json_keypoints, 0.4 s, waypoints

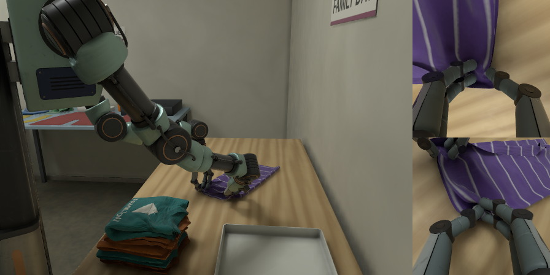R 577 38 38, 22 70 -67, 94 2 33, 0, tips 0 -4 144, 12 5 146, -12 7 146. L 511 158 23, 4 -5 -100, -92 -39 -2, 13, tips 0 16 146, 12 -14 147, -12 -14 146. Base. Camera -15 -889 565, 45 85 -28, 88 -47 -3
{"right": {"points": [550.7, -46.1, 118.8, 567.7, 38.3, 34.5, 586.5, 38.6, 41.1], "thumb": [0.0, -4.4, 144.0], "index": [11.5, 5.5, 145.7], "middle": [-11.5, 7.0, 146.2]}, "left": {"points": [505.5, 164.1, 143.1, 495.6, 151.9, 23.0, 525.9, 164.6, 23.7], "thumb": [0.0, 15.6, 145.7], "index": [11.5, -14.5, 146.6], "middle": [-11.5, -14.3, 146.4]}, "base": [0.0, 0.0, 0.000]}

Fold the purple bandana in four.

{"right": {"points": [550.7, -45.8, 118.7, 567.7, 38.6, 34.4, 586.6, 38.9, 41.0], "thumb": [0.0, 3.2, 140.6], "index": [11.5, -1.7, 142.6], "middle": [-11.5, -1.0, 142.7]}, "left": {"points": [508.8, 161.7, 146.1, 493.0, 147.0, 25.9, 535.0, 164.8, 26.8], "thumb": [0.0, 22.4, 145.8], "index": [11.5, -21.1, 146.6], "middle": [-11.5, -20.9, 146.4]}, "base": [-0.1, -0.4, -0.001]}
